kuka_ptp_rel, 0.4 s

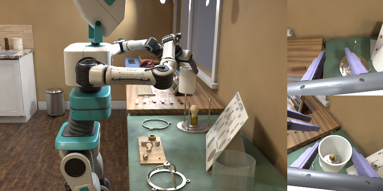R joints 88 13 -67 94 -116 69 31, 555 123 363, 50 57 -65, 74 -67 -1, 90. L joints 98 66 -85 124 -126 75 65, 563 292 322, 77 6 -64, 8 -100 0, 59. Torso joints 398. Base. Camera 182 -1510 682, 8 96 -27, 100 -8 1

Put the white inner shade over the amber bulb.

R: PTP_REL {A1 -3.97, A2 -10.44, A3 -4.73, A4 -17.43, A5 -5.01, A6 -9.10, A7 -4.80}
R: GRIP(83.0)
